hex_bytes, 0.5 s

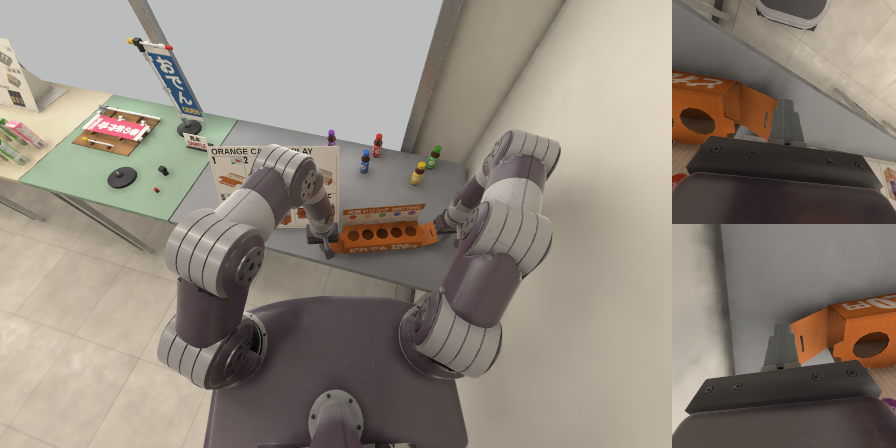R 365 816 413, 1 100 1, -100 1 -8, 0. L -42 815 378, 0 100 0, -100 0 -8, 0. Base. Camera 864, 0 87 50, 100 0 0

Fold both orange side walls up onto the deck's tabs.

8036E0869800800800FF27FA916875800800800FFF800800800
